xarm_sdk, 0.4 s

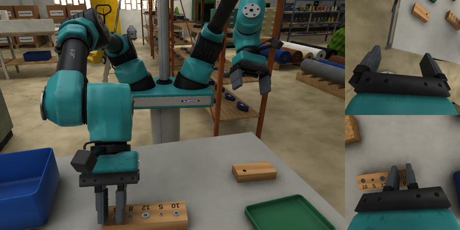R 917 -108 43, 55 2 -83, 4 -100 1, 19. L 547 257 136, 69 -5 -73, 22 -94 27, 94. Camera 1216 -15 369, -90 4 -43, 5 100 -1
right.set_servo_cartesian([916.6, -107.5, 42.6, 179.6, -33.6, 2.4])
right.set_gripper_position(169)
left.set_servo_cartesian([547.2, 256.7, 136.2, 159.6, -39.2, 26.2])
left.set_gripper_position(850)

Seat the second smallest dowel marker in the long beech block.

right.set_servo_cartesian([909.1, -109.2, 63.8, 179.6, -32.8, -1.4])
right.set_gripper_position(530)
